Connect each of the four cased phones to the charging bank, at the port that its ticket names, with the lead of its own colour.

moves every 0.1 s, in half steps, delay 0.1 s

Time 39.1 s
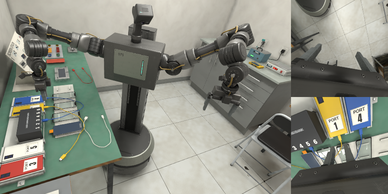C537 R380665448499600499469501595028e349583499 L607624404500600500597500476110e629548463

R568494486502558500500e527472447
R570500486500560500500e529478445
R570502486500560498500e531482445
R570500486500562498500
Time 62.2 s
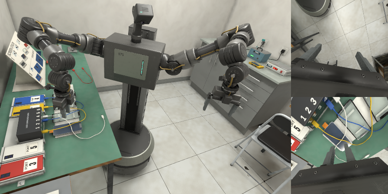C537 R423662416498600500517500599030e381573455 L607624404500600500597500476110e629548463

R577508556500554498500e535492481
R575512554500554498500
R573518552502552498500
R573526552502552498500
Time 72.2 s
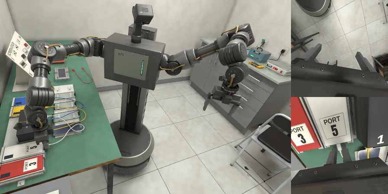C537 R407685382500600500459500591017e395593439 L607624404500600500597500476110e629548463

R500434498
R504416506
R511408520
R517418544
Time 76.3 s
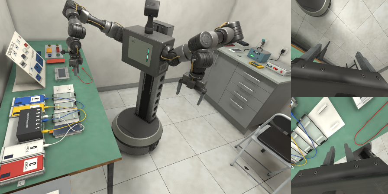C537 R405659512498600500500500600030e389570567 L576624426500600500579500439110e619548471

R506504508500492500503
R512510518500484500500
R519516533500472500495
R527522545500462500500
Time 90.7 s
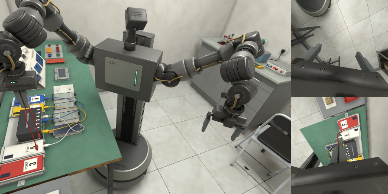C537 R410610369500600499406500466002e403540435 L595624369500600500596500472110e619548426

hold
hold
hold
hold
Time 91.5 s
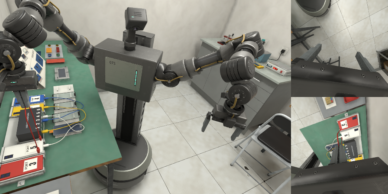C537 R410610369500600499406500466002e403540435 L595624369500600500596500472110e619548426

hold
hold
hold
hold
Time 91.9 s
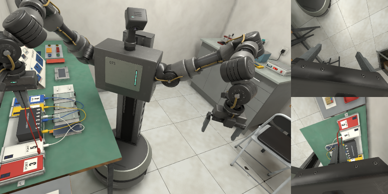C537 R410610369500600499406500466002e403540435 L595624369500600500596500472110e619548426

hold
hold
hold
hold
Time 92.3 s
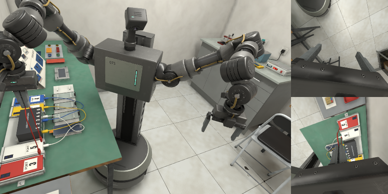C537 R410610369500600499406500466002e403540435 L595624369500600500596500472110e619548426

hold
hold
hold
hold
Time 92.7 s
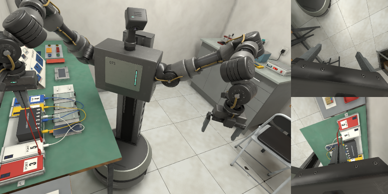C537 R410610369500600499406500466002e403540435 L595624369500600500596500472110e619548426

hold
hold
hold
hold
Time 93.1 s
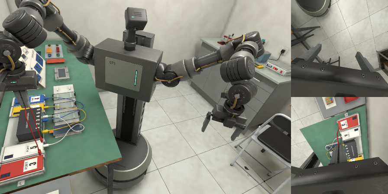C537 R410610369500600499406500466002e403540435 L595624369500600500596500472110e619548426

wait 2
R504500498
R508500498
R510502496
R514502494
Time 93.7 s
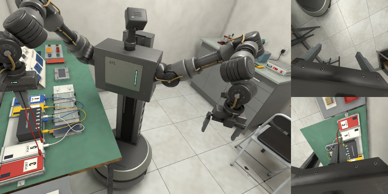C537 R411610369500600499406500466002e403540434 L595624369500600500596500472110e619548426

R516502492500502500500
R518500492
R518500494
R520500495
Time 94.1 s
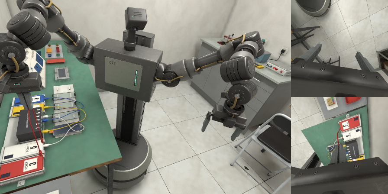C537 R414610367500600500406500467002e405541433 L595624369500600500596500472110e619548426

R520502493
R520504493500502500500
R518508494
R514516496
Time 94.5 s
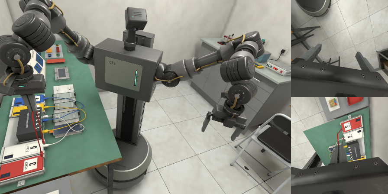C537 R418611366500600500406500467002e408541431 L595624369500600500596500472110e619548426

R510524496
R506538496
R506550498
R518564506
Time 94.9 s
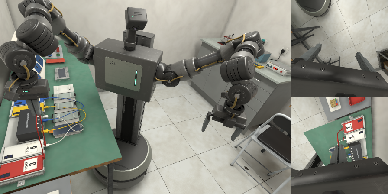C537 R420616365500600500405500467002e407543429 L595624369500600500596500472110e619548426

R536574513
R561570522
R581562530
R591562532
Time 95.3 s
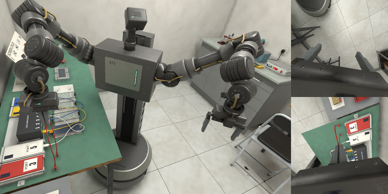C537 R427629367500600500405500468002e402549426 L595624369500600500596500472110e619548426

R589566532
R585574532
R583578532
R581582530e537542461
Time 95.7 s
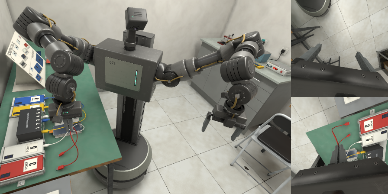C537 R445643373500600499405499468002e405555419 L595624369500600500596500472110e619548426

R581584528e545544461
R581584528
R579584528
R573584526
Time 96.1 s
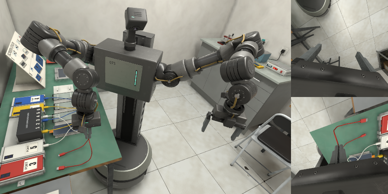C537 R461660379500600500405500468002e414565411 L595624369500600500596500472110e619548426

R571586526
R567588524
R563584522
R548568517
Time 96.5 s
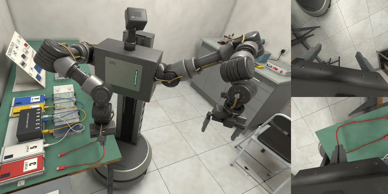C537 R476677384500600500405500468002e425577404 L595624369500600500596500472110e619548426

R534550513
R522532509
R514518506
hold
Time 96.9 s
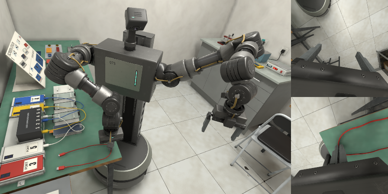C537 R484688386500600500405500468002e433586401 L595624369500600500596500472110e619548426

hold
hold
hold
R500500500500500500515
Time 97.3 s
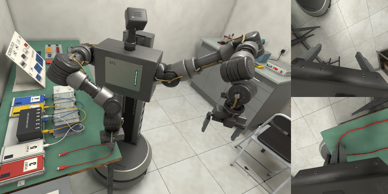C537 R485689387500600499405500468002e434587401 L595624369500600500596500472110e619548426

R500500500500500500510
hold
hold
R498492500
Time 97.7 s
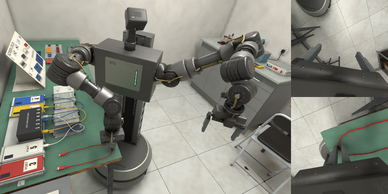C537 R485689387500600500405500468012e434587401 L595624369500600500596500472110e619548426

R498474500e498476506
R494452500500504500518e490456512
R488430498500510500500
R470434493500522500500
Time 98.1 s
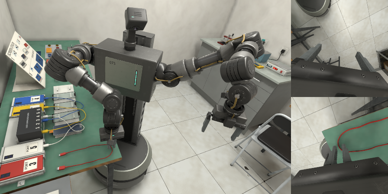C537 R484683387500600499405500469024e433583402 L595624368500600500596500472110e619548426

R442454484500538500500
R423476480500552500500
R417486478500558500500
R418494482500558500500
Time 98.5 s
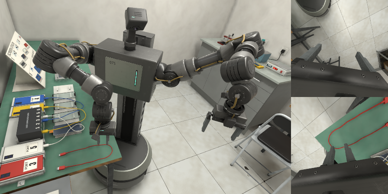C537 R472674384500600499400500497030e423576405 L595624369500600500596500472110e619548426

R418496482500560500500
R416500484500560500500
R414504486500560500500
R416510484502558500500
